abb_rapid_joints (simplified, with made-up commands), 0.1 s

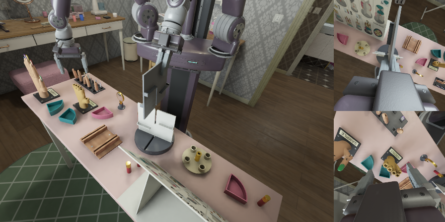R joints 56 28 22 108 0 22 97, 260 -480 202, 0 0 -100, -46 89 0, 94. L joints -44 12 2 134 -64 18 93, 368 -24 346, 48 -7 -87, -19 -98 -2, 9. Torso joints 787. Base. Camera 871 96 618, -74 -12 -66, -24 97 9
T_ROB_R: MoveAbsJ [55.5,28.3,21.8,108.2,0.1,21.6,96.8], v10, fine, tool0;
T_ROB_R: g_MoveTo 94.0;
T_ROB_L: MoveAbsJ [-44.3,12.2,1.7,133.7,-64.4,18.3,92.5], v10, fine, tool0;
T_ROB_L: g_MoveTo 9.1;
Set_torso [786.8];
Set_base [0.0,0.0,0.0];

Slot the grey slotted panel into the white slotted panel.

T_ROB_R: MoveAbsJ [55.6,28.3,21.9,108.2,0.1,21.6,96.8], v10, fine, tool0;
T_ROB_L: MoveAbsJ [-44.4,10.3,4.5,135.0,-68.4,16.2,98.0], v150, fine, tool0;
T_ROB_L: g_MoveTo 0.4;
Set_base [0.1,0.0,0.0];
